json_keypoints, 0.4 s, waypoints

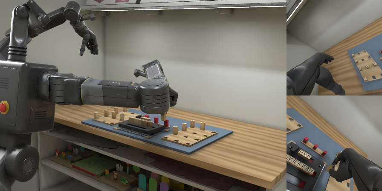R 479 -417 112, 1 0 -100, 98 -21 1, 4, tips 15 32 124, 16 58 125, 7 44 65, -10 41 58, -21 41 52. L 514 17 345, 0 0 -100, -100 0 0, 96, tips 15 12 123, 21 -106 124, 4 -106 125, -13 -107 122, -28 -104 102. Base. Camera -835 -1013 466, 87 46 -19, 47 -88 2
{"right": {"points": [478.7, -417.1, 232.5, 467.7, -414.8, 112.4, 491.1, -419.7, 112.6], "thumb": [14.7, 31.9, 124.2], "index": [16.5, 57.9, 125.5], "middle": [6.8, 43.7, 65.1], "ring": [-9.9, 41.4, 57.5], "little": [-21.4, 40.7, 52.2]}, "left": {"points": [514.4, 17.1, 465.1, 456.0, 17.3, 345.3, 572.0, 17.3, 344.9], "thumb": [15.1, 12.0, 123.1], "index": [21.1, -105.7, 124.2], "middle": [4.0, -106.2, 125.3], "ring": [-12.5, -106.9, 121.5], "little": [-28.1, -104.4, 102.2]}, "base": [0.0, 0.0, 0.000]}

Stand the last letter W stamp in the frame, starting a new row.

{"right": {"points": [455.9, -316.3, 231.9, 445.8, -314.2, 111.9, 465.4, -318.3, 111.9], "thumb": [16.0, 42.9, 121.1], "index": [16.9, 48.1, 122.2], "middle": [6.8, 44.7, 62.8], "ring": [-9.9, 42.6, 55.9], "little": [-21.2, 41.1, 51.6]}, "left": {"points": [514.2, 17.0, 465.1, 456.0, 17.2, 345.2, 572.0, 17.3, 345.0]}}
